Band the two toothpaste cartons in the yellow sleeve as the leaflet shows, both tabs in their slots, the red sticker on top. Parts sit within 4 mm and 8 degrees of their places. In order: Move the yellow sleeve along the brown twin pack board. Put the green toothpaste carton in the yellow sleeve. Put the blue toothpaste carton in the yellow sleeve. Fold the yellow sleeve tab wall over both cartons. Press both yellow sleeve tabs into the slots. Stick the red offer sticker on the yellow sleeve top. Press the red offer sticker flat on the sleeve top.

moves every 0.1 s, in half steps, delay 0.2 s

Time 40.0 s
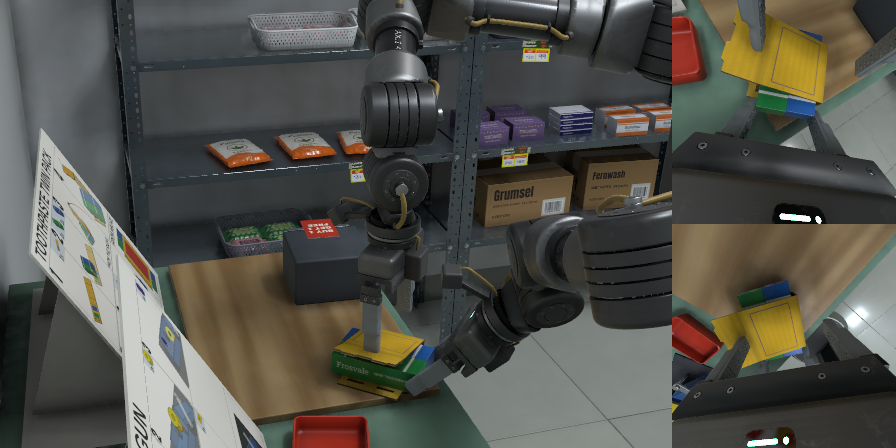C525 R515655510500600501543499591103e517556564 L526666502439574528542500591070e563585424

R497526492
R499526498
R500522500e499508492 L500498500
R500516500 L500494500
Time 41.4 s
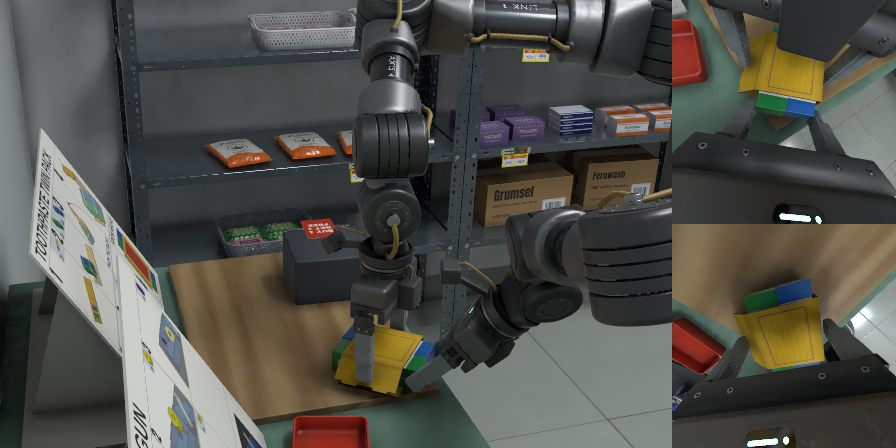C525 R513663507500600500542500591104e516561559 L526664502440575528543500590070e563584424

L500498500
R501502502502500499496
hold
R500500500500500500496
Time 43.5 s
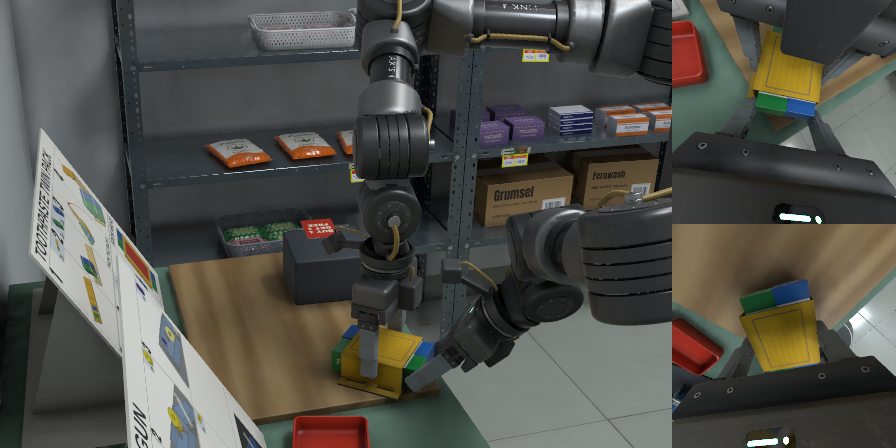C525 R514664507500600500542500591081e516562559 L526664502439575528542500591070e563584425

R500514500500500500510 L499508496
hold
hold
R503500501500500500490
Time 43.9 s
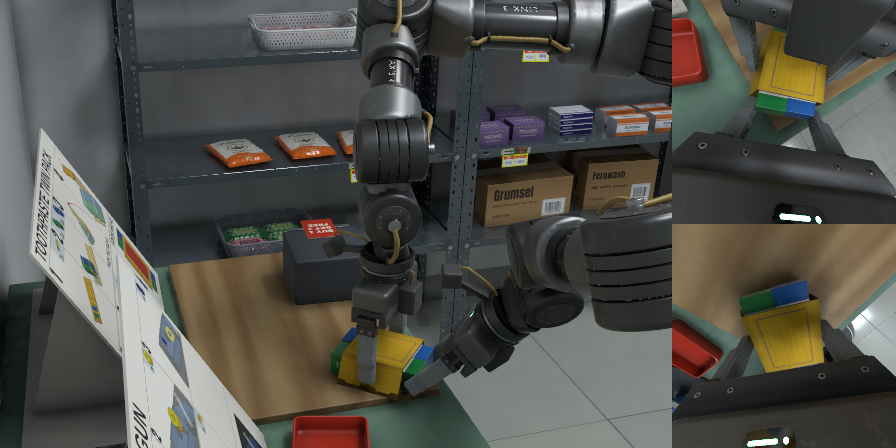C525 R514665507499600500542500591091e516563559 L526666502439574529543500590070e563585424

hold
hold
hold
R499500498
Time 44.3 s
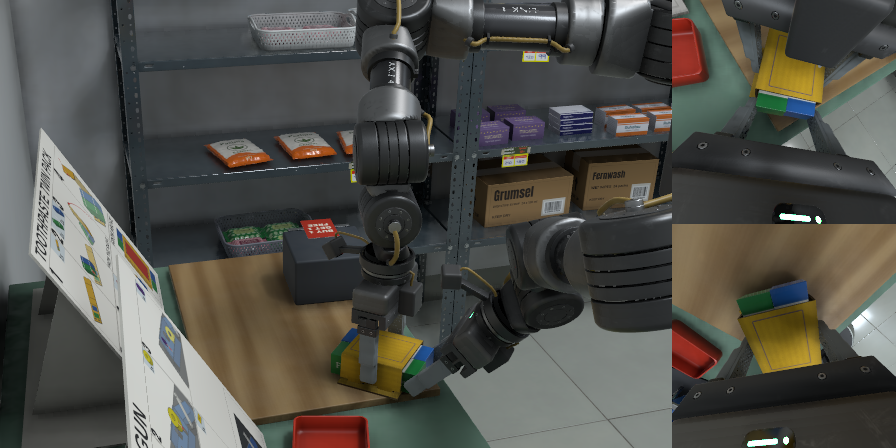C525 R514665507499600500542500591082e516563559 L526666502439574528543500590070e563585423

hold
R499504498
R499506498
R499508498
R499508498
R499508498
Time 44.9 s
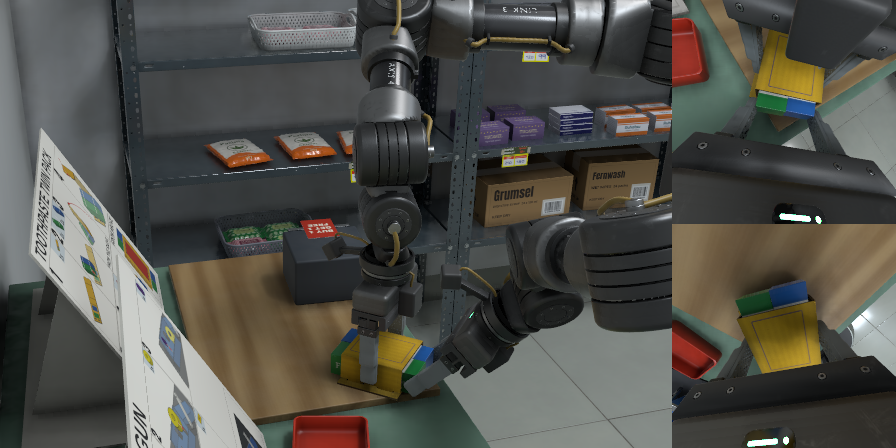C525 R514666507500600500542500591082e516564559 L526666502439574528542500591070e563585424

R499508498
hold
hold
R499504498500500500500
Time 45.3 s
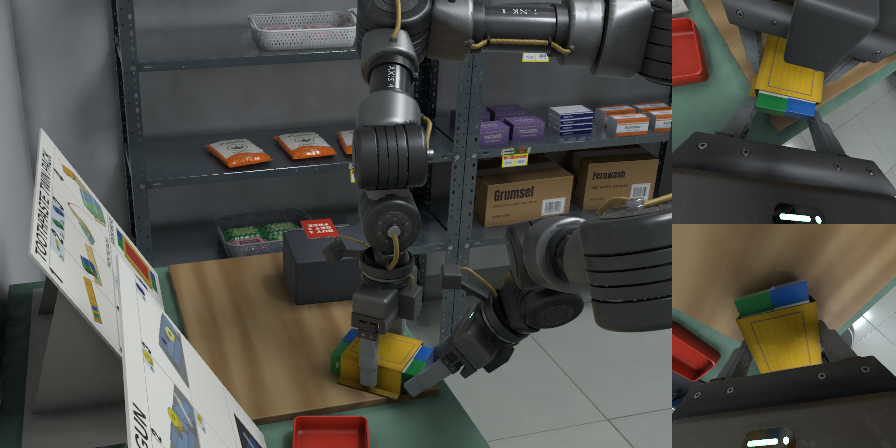C525 R514667507500600500542500591083e516564558 L526666502439574528542500591070e563585424

hold
hold
R499502498500500500515 L500500500500500500516
hold
hold
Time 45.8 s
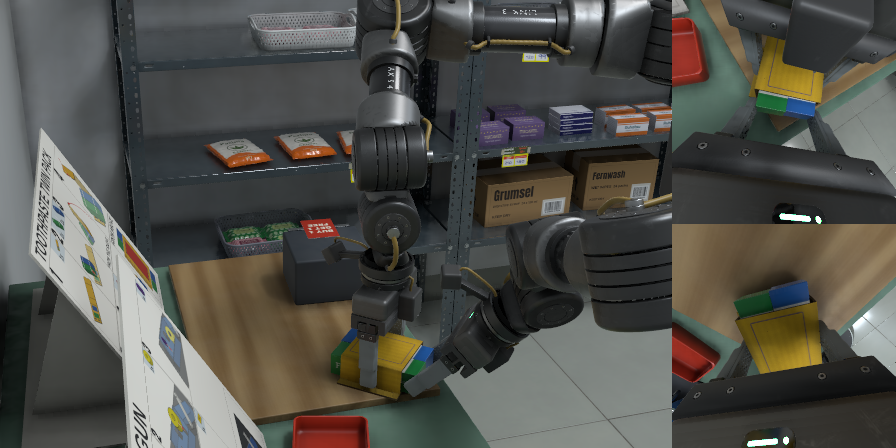C525 R514667507500600501542500591082e516564558 L526666502439574528542500591070e563585424

hold
L500500500
hold
hold
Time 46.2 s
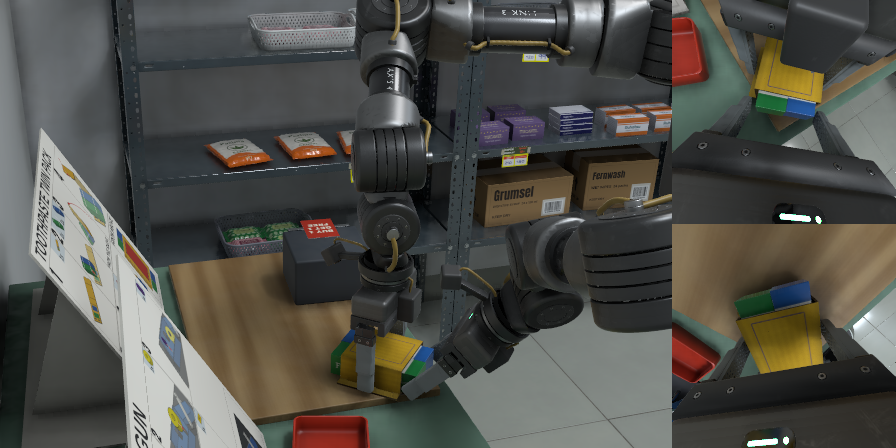C525 R513667507500600501542499591098e516565558 L526666502439574528542500591086e563585424

hold
R500488500 L505490496
R500472500 L513478494500502500500
R499446504498500501500 L520464489496508501500e497468491
R497424511497498499460 L525456487489516506460e493454492
R494410525493494498460 L521458487480530511460e496444493
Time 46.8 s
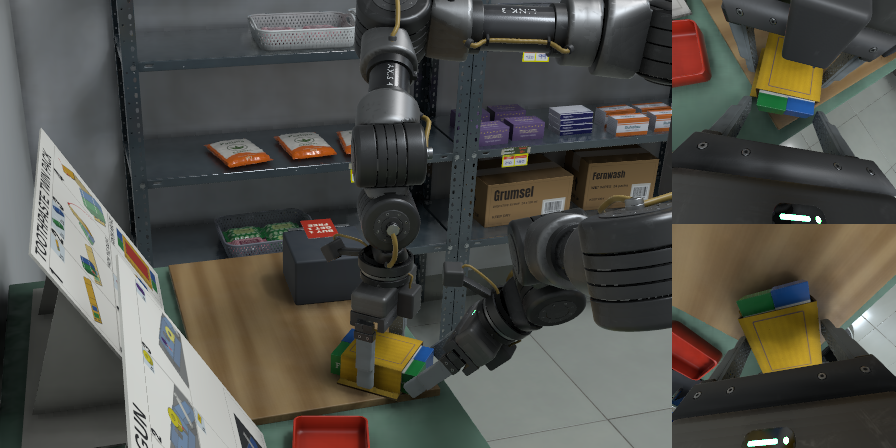C525 R513665507500600500542500591098e516563558 L527664501439574528543500590086e563584423

R489410542491490499460 L515464487471542514460
R483430563485486499460 L504476488464554518460
R476450580480482496460 L499484492461562521460
R471474596477478495469 L497490492460566524467e503450491
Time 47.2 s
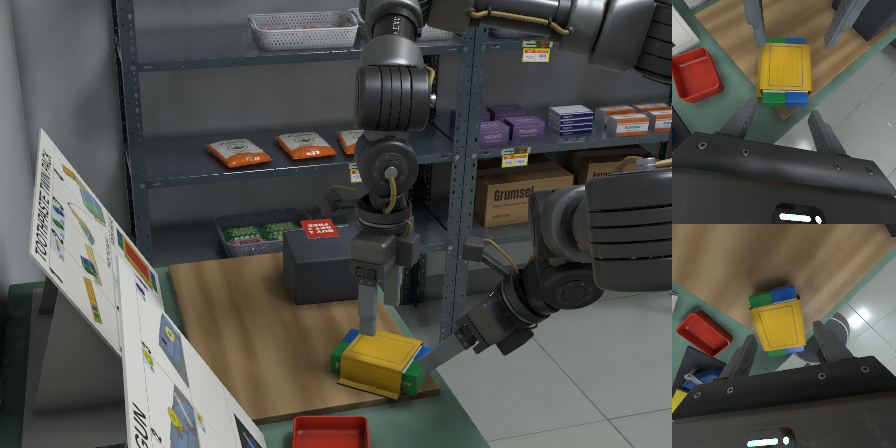C525 R512648512500600496539503592070e518552569 L531656498440574531559515579065e562574421

R468490606476476497500 L496490493458568527500e499452496
R470500611472476499500 L497490492459568528500e506474479
R469500609473476501500 L497490492461568528500e503486476
R469500609473476501500 L496490489461566530500
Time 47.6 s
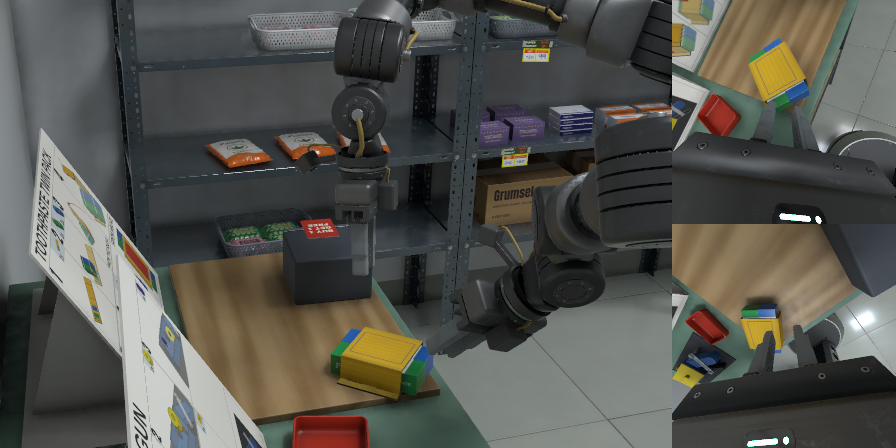C525 R507641530504598481525517595027e527551596 L531653497443574536581544538017e562564419

R468498607472476503500e559520577 L496488489460568532500e505482477
R467500610472476505500e552524561 L499490490460568532500e504492473
R467500610472476505500e537526542 L497490491463566533500e504486480
R469504609470476506500e523522526 L497490491465566535500e506492473
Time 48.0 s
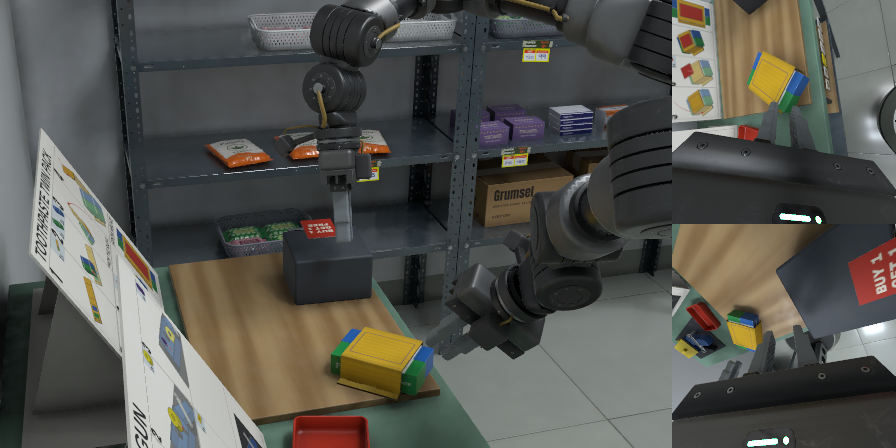C525 R500641553508592463509536593027e540556616 L530651495446573542575564484017e563560415

R468504606471478508500e507518508 L495490491465564535500e504496475
R471508596475480508500e488518489 L497492491467558534500e507504470
R476510580479484507500e472518473 L497492492474550530500e508506474
R485510556485488505500e469516470 L498494494482536521500e508504480
